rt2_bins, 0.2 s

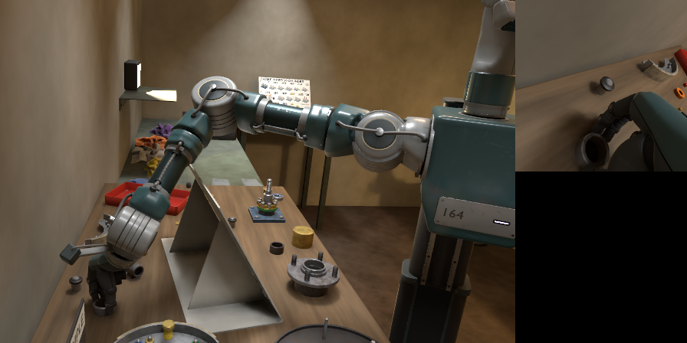R 270 -638 23, 0 0 -100, -52 -86 0, 34, tips 15 22 124, 23 72 125, 6 71 125, -10 40 61, -21 40 55. Base. Camera 892 -132 555, -91 -30 -29, -34 94 8

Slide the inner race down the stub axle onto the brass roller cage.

0 128 128 128 128 128 128 202 128 128 128 128 128 128 128 128 128 128 128 127 128 128 127 128 128 128
